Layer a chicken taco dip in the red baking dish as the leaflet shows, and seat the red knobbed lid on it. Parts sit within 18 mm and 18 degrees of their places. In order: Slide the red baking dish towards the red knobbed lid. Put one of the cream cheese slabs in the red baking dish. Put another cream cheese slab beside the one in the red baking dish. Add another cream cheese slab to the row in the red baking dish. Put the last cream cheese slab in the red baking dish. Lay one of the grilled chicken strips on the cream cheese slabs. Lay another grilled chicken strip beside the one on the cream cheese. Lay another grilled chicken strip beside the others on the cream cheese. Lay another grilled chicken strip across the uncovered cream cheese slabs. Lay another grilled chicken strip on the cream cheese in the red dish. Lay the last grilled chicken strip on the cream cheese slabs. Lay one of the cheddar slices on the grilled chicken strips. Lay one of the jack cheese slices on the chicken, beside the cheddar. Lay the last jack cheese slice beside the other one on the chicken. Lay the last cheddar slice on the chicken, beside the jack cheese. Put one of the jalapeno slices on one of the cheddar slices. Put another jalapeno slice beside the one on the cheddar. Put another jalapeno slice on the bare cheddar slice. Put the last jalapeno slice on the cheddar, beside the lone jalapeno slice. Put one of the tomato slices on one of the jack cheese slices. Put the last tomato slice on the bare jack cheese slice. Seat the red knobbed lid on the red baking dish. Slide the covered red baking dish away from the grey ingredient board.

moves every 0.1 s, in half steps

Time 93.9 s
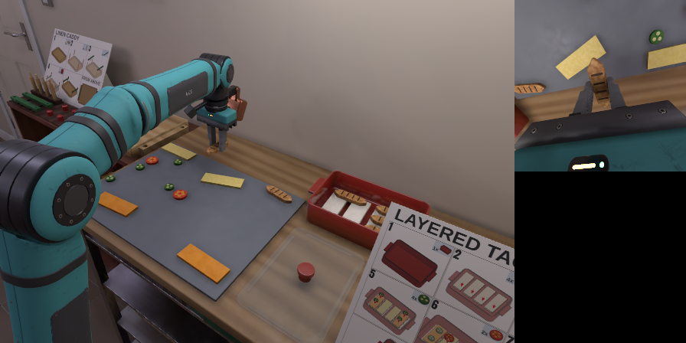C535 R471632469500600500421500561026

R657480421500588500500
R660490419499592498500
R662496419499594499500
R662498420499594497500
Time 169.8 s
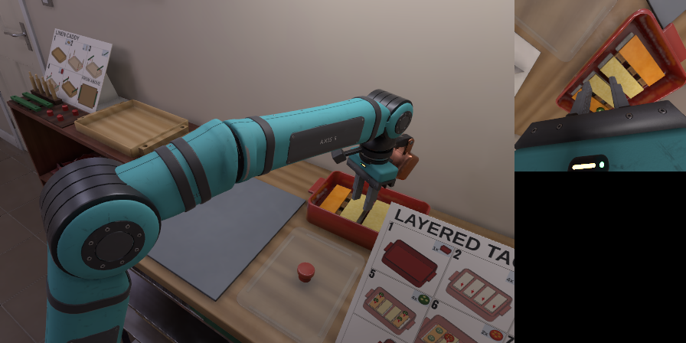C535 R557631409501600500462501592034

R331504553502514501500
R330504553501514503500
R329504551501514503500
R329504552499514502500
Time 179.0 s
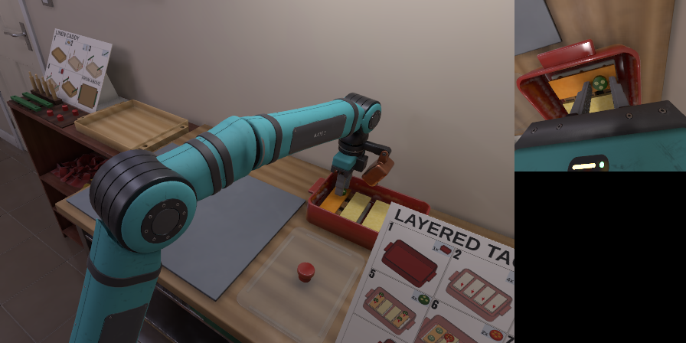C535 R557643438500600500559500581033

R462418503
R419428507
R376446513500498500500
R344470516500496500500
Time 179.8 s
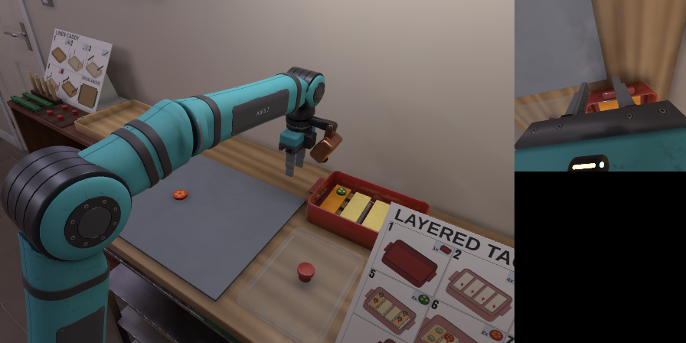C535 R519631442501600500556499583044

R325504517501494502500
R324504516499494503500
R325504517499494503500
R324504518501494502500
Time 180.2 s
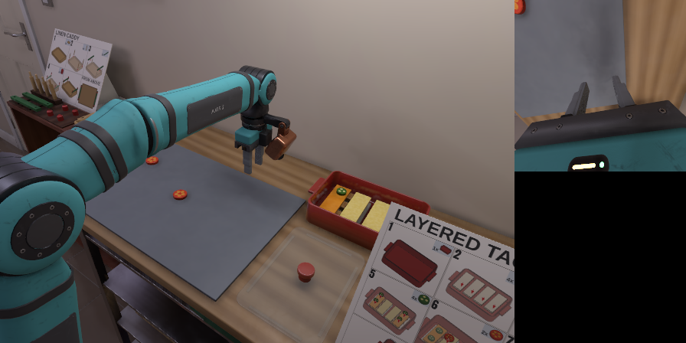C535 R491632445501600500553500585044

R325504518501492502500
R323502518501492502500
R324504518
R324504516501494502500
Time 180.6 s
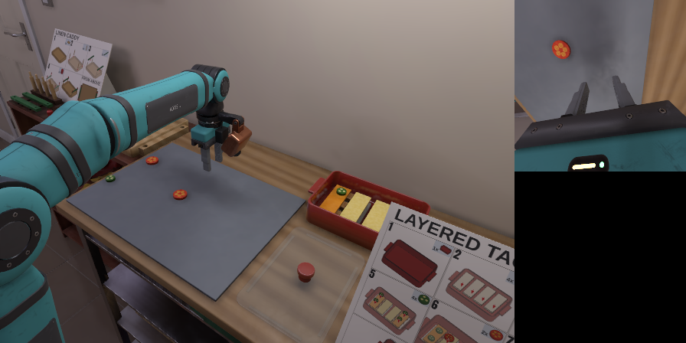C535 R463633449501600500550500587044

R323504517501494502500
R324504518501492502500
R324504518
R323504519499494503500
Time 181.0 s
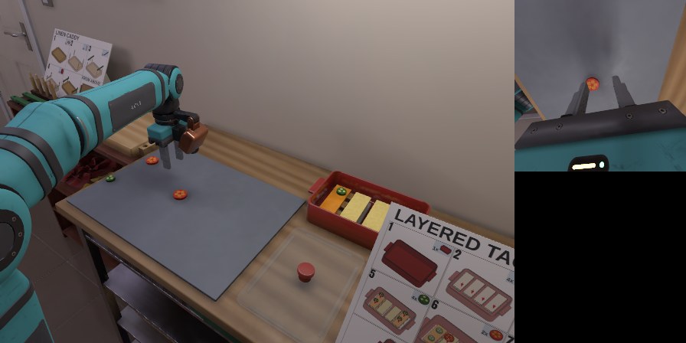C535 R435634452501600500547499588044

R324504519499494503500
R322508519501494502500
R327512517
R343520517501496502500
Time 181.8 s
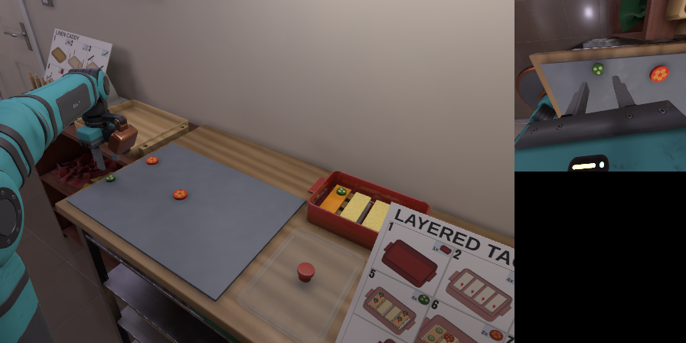C535 R389640457501600500544500590044

R491516500
R496508497
hold
hold
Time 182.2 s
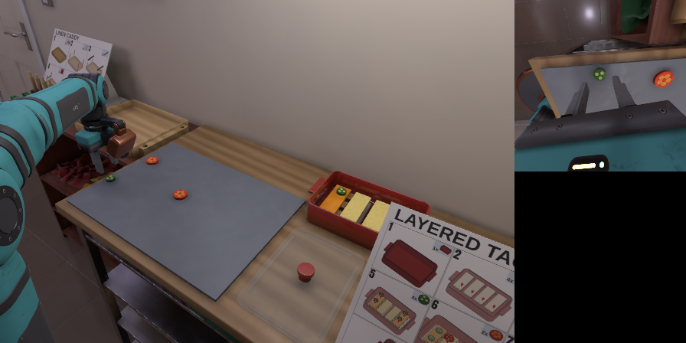C535 R388643457500600500544500590044

R499498498
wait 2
R499514498
R498530496
R498548496
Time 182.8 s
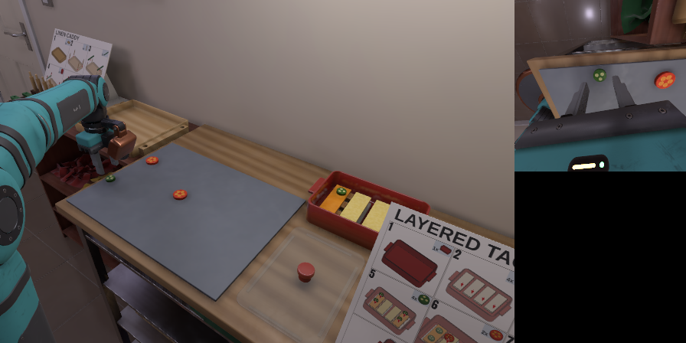C535 R388645457500600500544500590044

R498554496
R498546496
R499530498
R499516498
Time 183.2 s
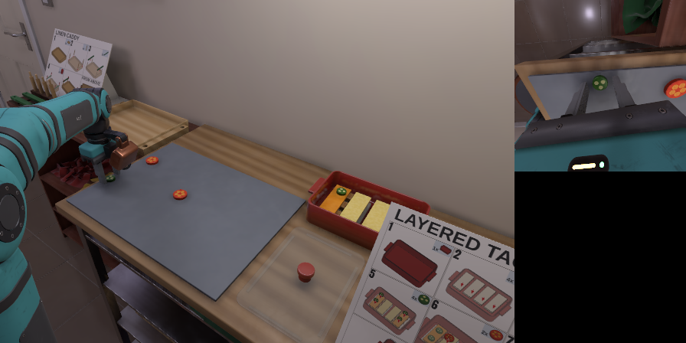C535 R388653457500600500544500590044

R499506498500500500477
hold
hold
hold
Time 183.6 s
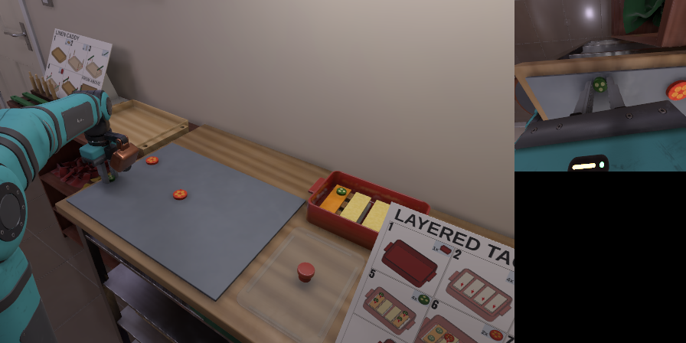C535 R388654457500600500544500590023

R499494498
R499476498
R501452497
R508418494
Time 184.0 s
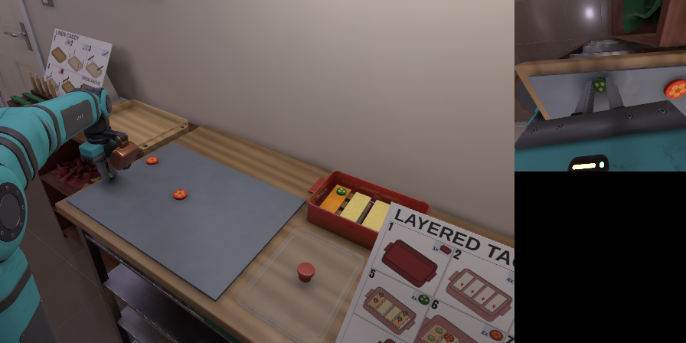C535 R388651457500600500544500590022

R522396491
R557392486
R594406479500502500500
R630434471
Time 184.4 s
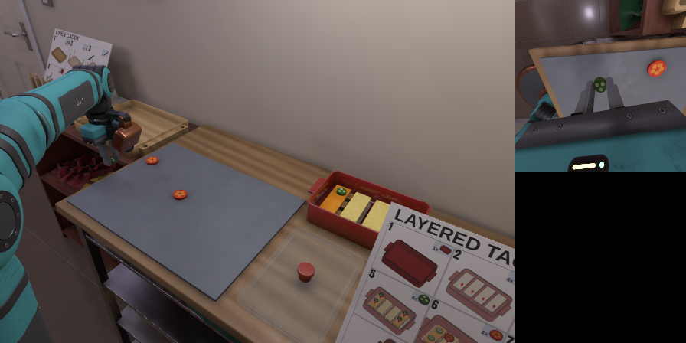C535 R395635456500600500544500590022

R653458466
R662478463500504500500
R668490462
R669496463501504497500
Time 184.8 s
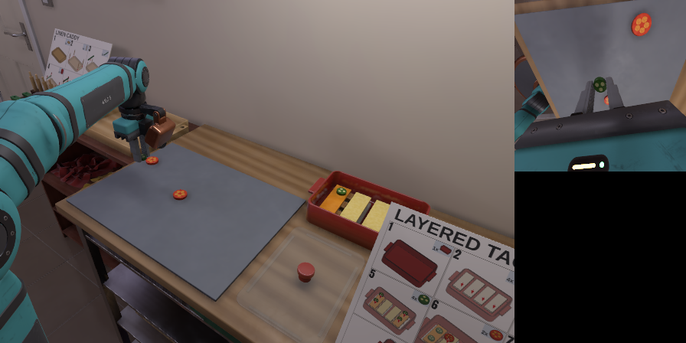C535 R420630451499600500545501589022

R671498461501504497500
R670498463501504497500
R670498464499504498500
R670498463499504498500
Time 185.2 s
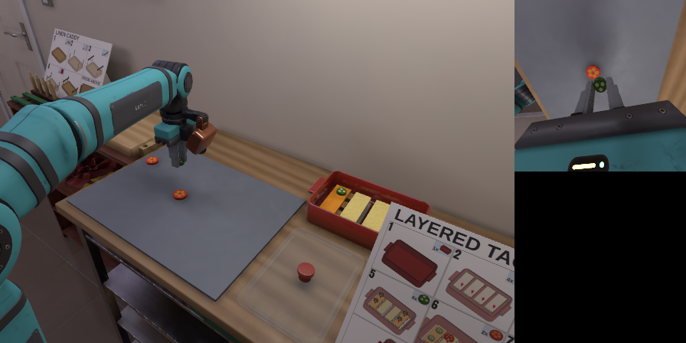C535 R447630445499600500547500588022

R673500463499504498500
R672498462501504497500
R672498461501504497500
R670500461500504496500
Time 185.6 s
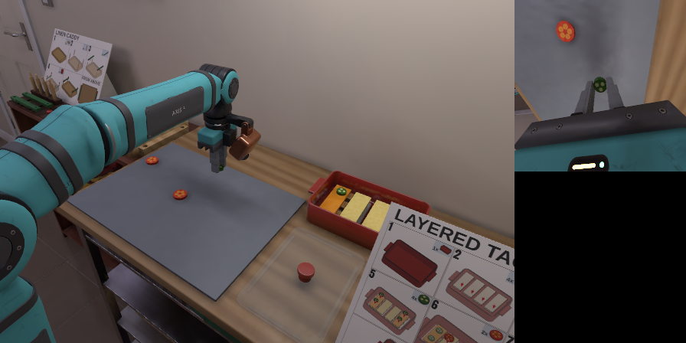C535 R475630440499600500549500587022

R671500462498504497500
R672500463499504498500
R672500462499506498500
R672500463
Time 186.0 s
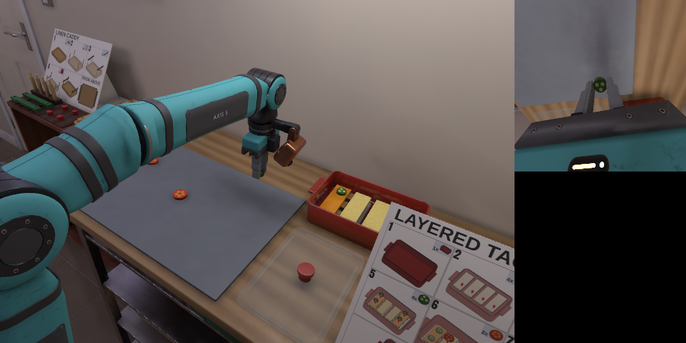C535 R502630434499600500551500586022

R670500462
R671502463501504497500
R668506464
R652512466
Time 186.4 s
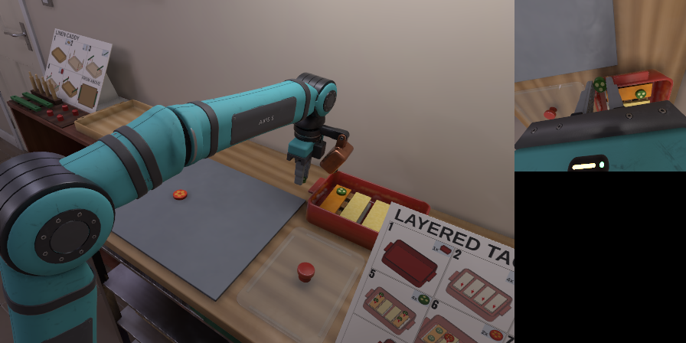C535 R529630429499600500553500585022

R629520472
R591524479499500498500
R554526488
R526520493
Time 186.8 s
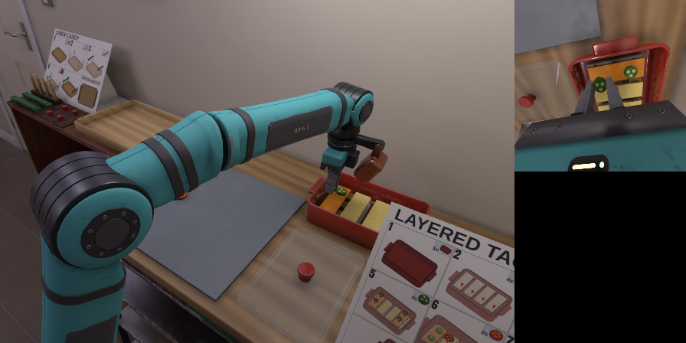C535 R546634425499600500553500585022

R508516497
hold
hold
hold
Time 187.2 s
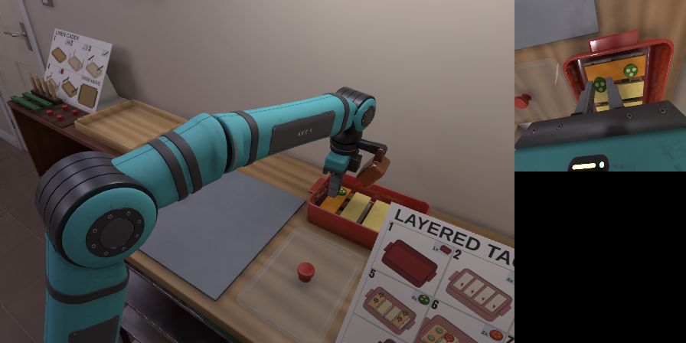C535 R548636425500600500553500585022

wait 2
R501516497
R502534496
R502546496
R502546496
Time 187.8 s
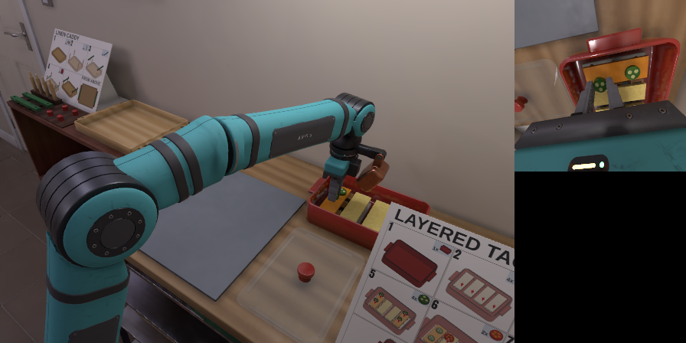C535 R548641425500600500553500585022

R501534497
R499522498
R499512498
hold
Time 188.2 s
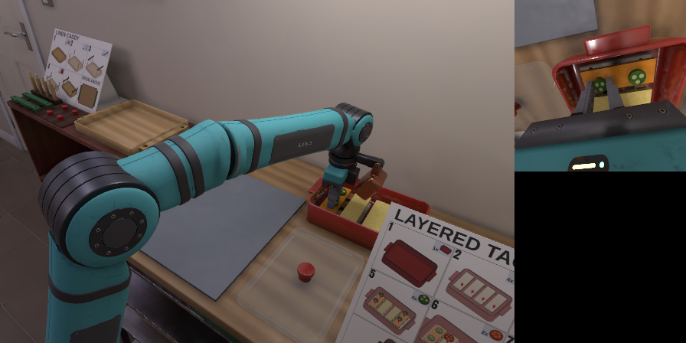C535 R548646425500600500553500585022

hold
hold
hold
R499496498500500500511
hold
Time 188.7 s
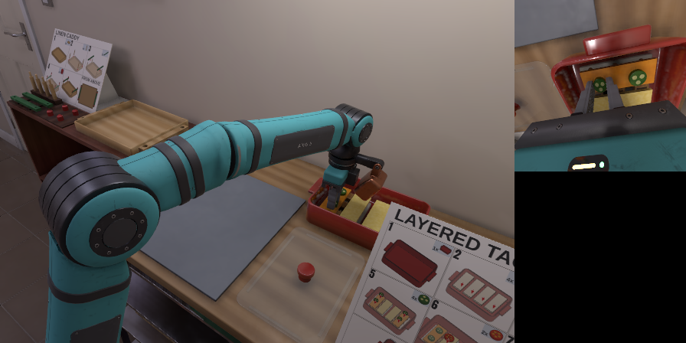C535 R548646425500600500553500585023

hold
hold
R499488498
R497468499
R490444499
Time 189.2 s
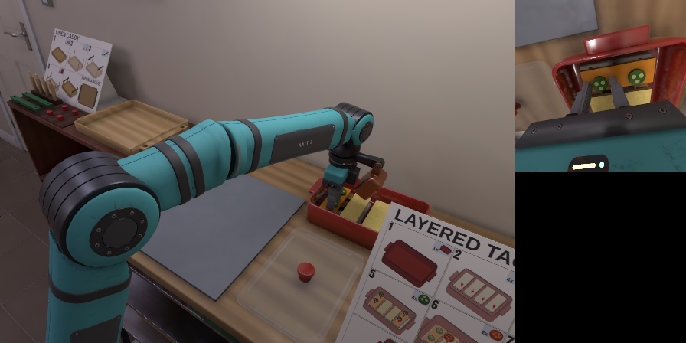C535 R548644425500600500553500585033

R477424500
R447422505499498498500
R404438513497498495500
R368462518495496491500
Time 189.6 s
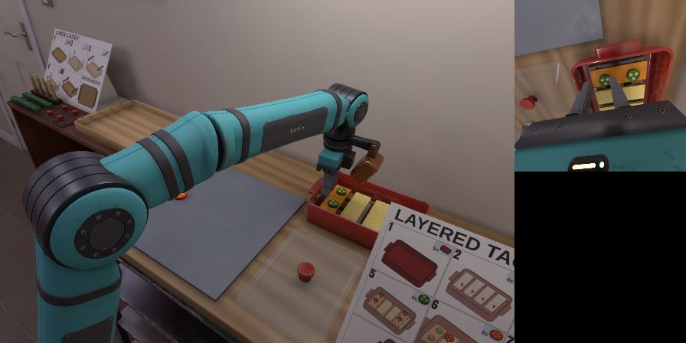C535 R541633426501600499552500585033

R346482520493494488500
R339494520492492486523
R336502521491490485500
R336504521493490483500
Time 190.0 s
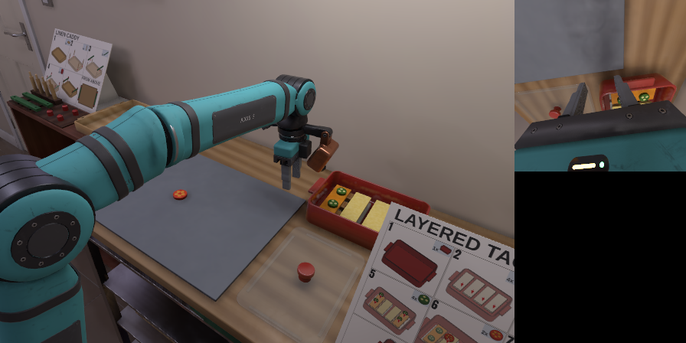C535 R516632429509599495549500587056

R334504520493490483500
R335504519491490484500
R335504521492490484500
R334506522492490484500
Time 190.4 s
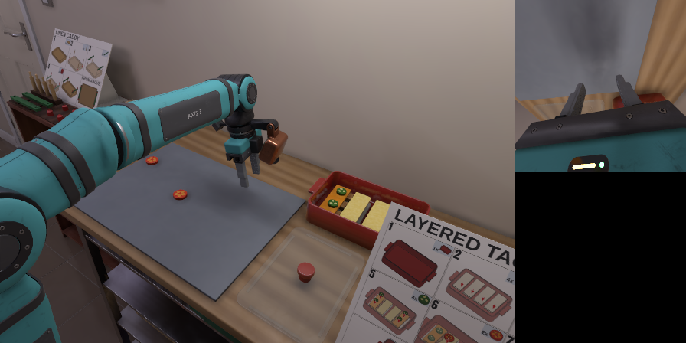C535 R490633433519598491544500590056

R334504521492490484500
R335508521493490486500
R336510520494492487500
R347520519495494489500
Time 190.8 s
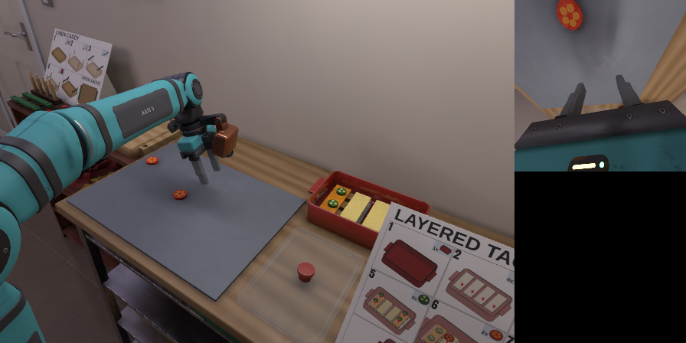C535 R463634437529595488539500592056

R364528519
R400534514
R436534507500498500500
R467528503
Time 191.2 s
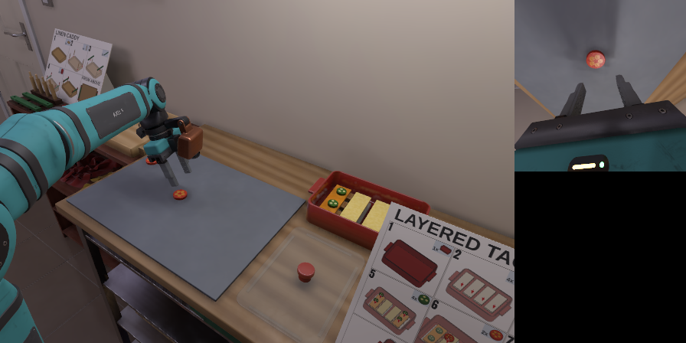C535 R445639440532594487538500593056

R487520499
R493512499
hold
R499500498
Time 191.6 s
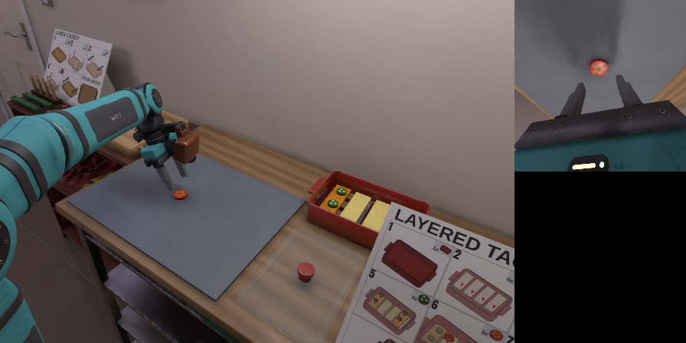C535 R443642440532594487537500593056

hold
hold
hold
R499514498
R497532499
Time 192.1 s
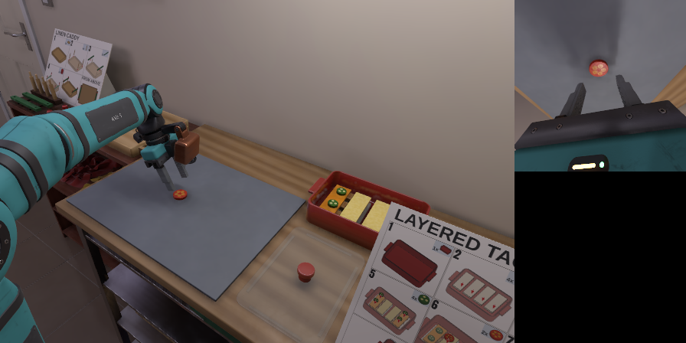C535 R443643440532594487537500593056

R497548499
R497554499
R499544498
R499530498
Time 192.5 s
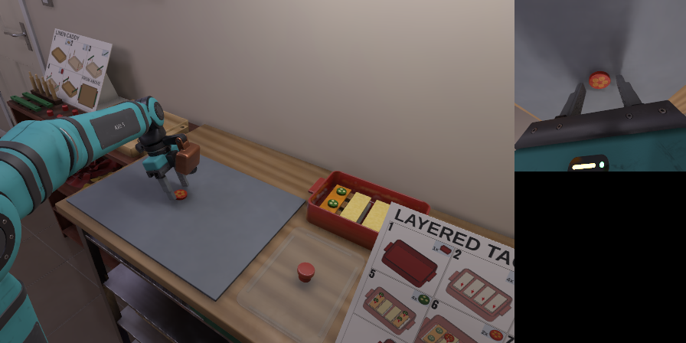C535 R443651440532594487537500593056

R499516498
R499506498500500500473
hold
hold
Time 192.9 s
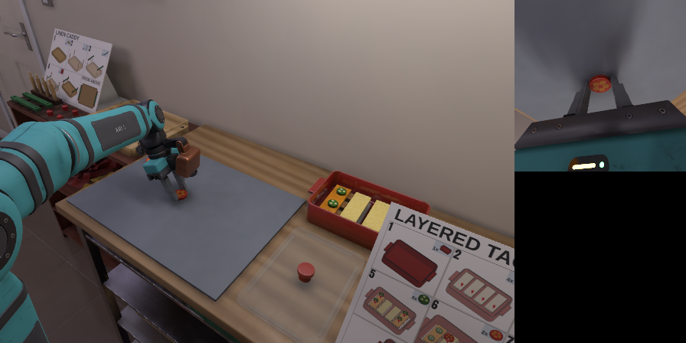C535 R443653440532594487537500593037

hold
R501494497
R500476496
R501454497
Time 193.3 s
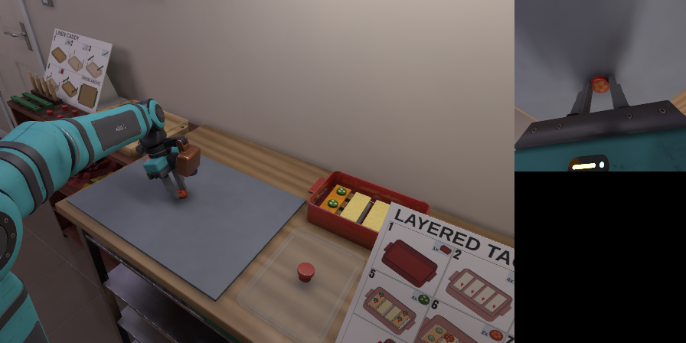C535 R443652440532594487537500593031

R507418495
R521396494
R557392486500502500500
R595406479500504500500
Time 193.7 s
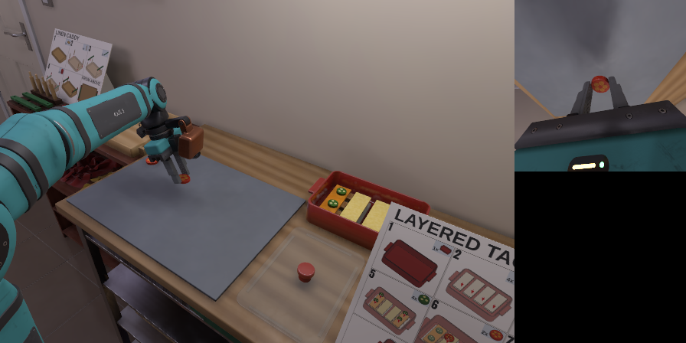C535 R448636439532594487538500593031

R633434472500508500500
R654458469500510500500
R665478465500510500500
R668490465499512498500
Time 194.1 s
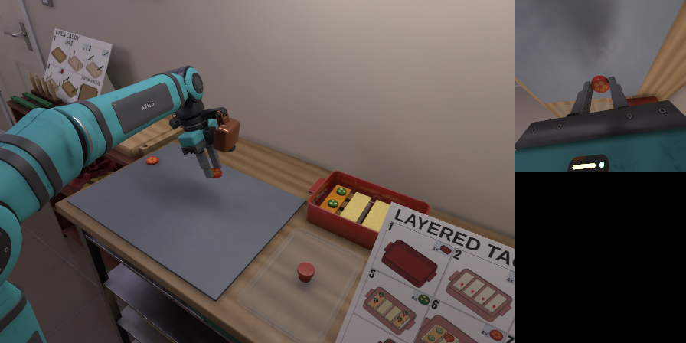C535 R472630435530594486542500591031

R670494464499512498500
R672498465499512498500
R672498464501512497500
R673498464501512497500
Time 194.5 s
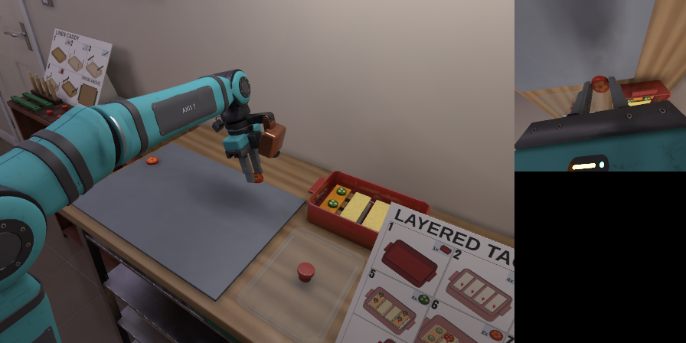C535 R499629430529594484548500588031

R672498464501512497500
R673498465499512498500
R672500465499512498500
R672500464499512498500
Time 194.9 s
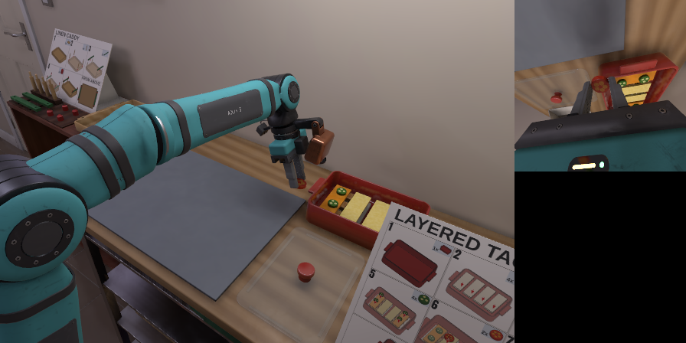C535 R527629425528594482554500584031

R671500463501512497500
R672498464501512497500
R672502465501510497500
R670504466499508498500
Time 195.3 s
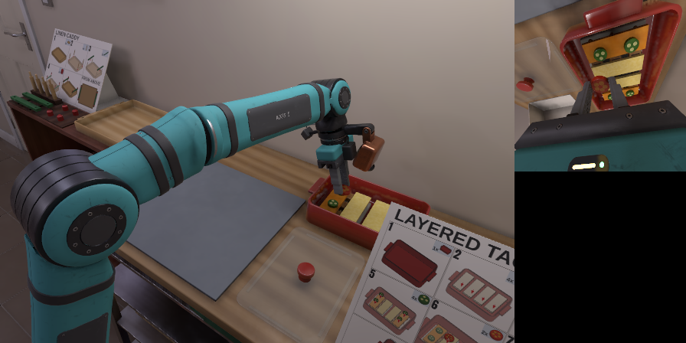C535 R554629419527594480559500581031

R653512468
R631520472499504498500
R590524480
R556526488
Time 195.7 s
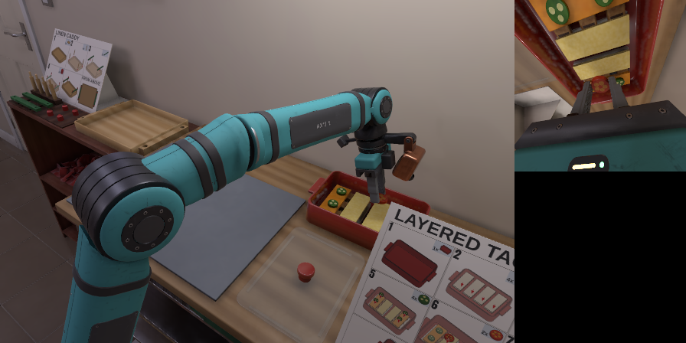C535 R574633415526594479561501579031

R525522493
R509514498
hold
hold
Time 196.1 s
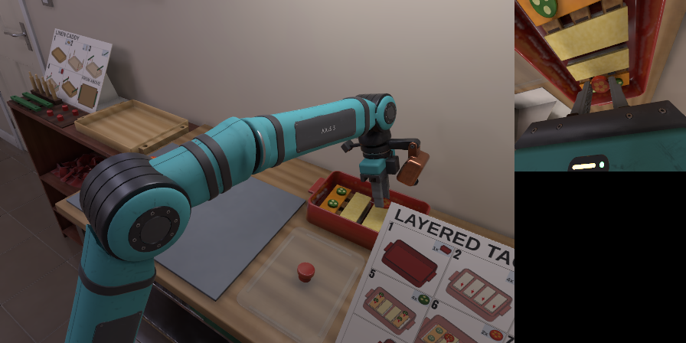C535 R576635415527594479561500579031

hold
R499498498
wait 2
R497516500
R496534501
R496546501
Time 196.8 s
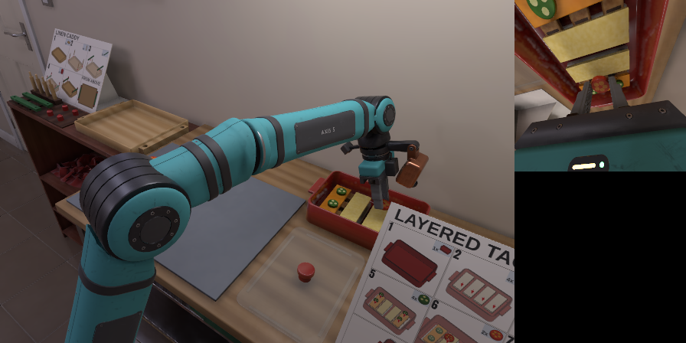C535 R576638415527594479561500579031

R496546501
R497534500
R497524500
R499512498
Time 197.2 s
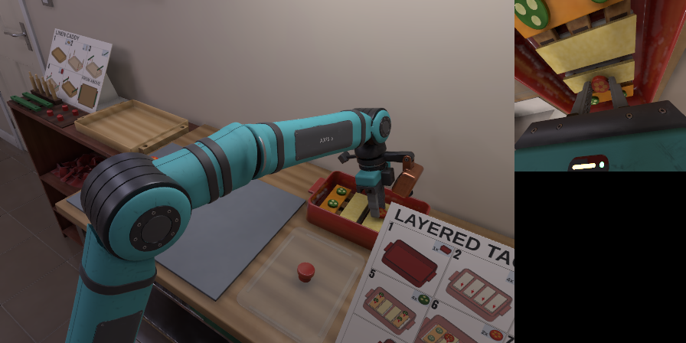C535 R576644415527594479561500579031

hold
hold
hold
hold
R499498498500500500514
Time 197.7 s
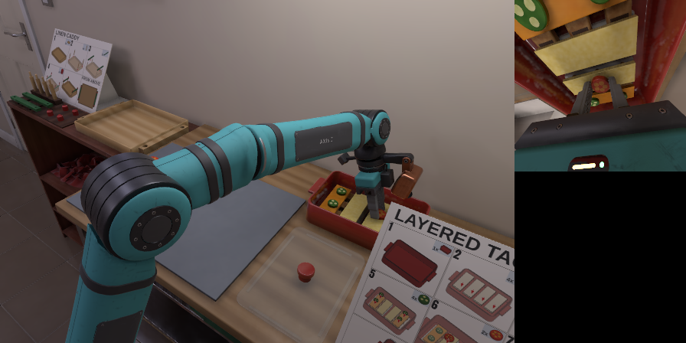C535 R576645415527594479561500579033

hold
hold
hold
R499494498
R499476498
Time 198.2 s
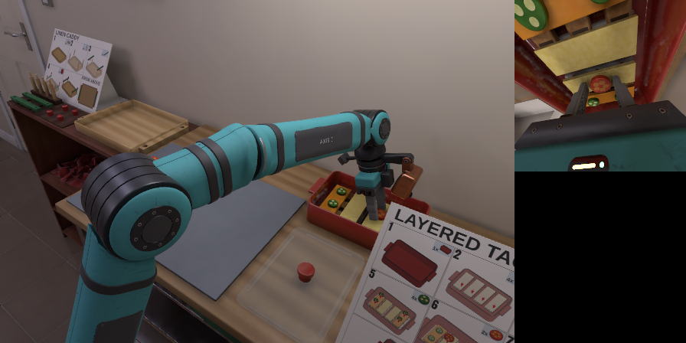C535 R576645415527594479561500579045

R494452499
R479428506
R457418516502498499500
R416430532502496499500
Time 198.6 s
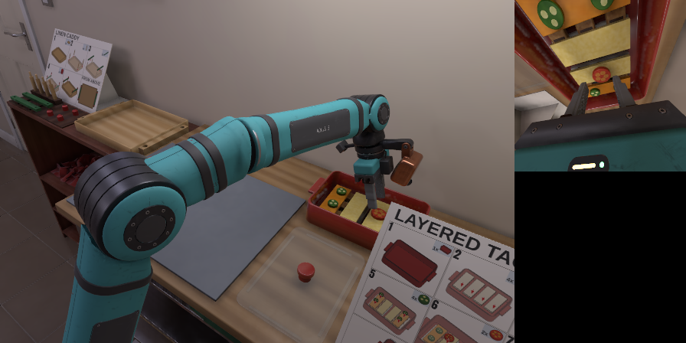C535 R572635417527594479561500580045

R378450548500492500500
R349474559500488500500
R337490566500484500511
R334498567500480500500
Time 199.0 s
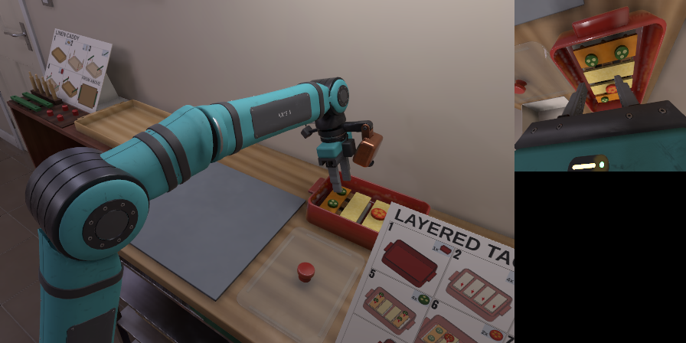C535 R549630427529594481555500583056

R332502566500476500500
R332504567501474502500
R331504568501474502500
R331504567501474502500
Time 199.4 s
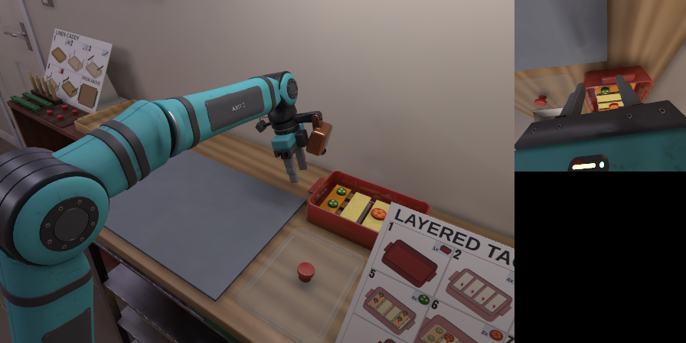C535 R522631438532594485543500590056

R332504566501474502500
R332504565501474502500
R333504566501476502500
R331504569501476502500
